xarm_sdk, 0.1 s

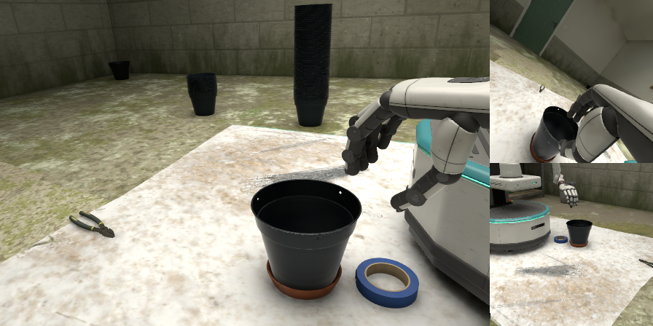R 369 345 284, 39 -18 -90, 82 -38 43, 54, tips 21 29 176, 30 104 178, 6 104 178, -18 105 173, -39 108 155. Camera 355 817 503, 39 -84 -39, -92 -40 -5
arm.set_servo_cartesian([368.8, 344.7, 284.5, 154.8, -0.2, 65.1])
arm.set_gripper_position(339)
arm.move_thumb(20.8, 28.8, 176.4)
arm.move_index(29.6, 104.5, 177.7)
arm.move_middle(5.7, 104.5, 177.7)
arm.move_ring(-17.9, 105.1, 172.5)
arm.move_little(-38.6, 108.0, 155.2)

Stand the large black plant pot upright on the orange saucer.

finish()
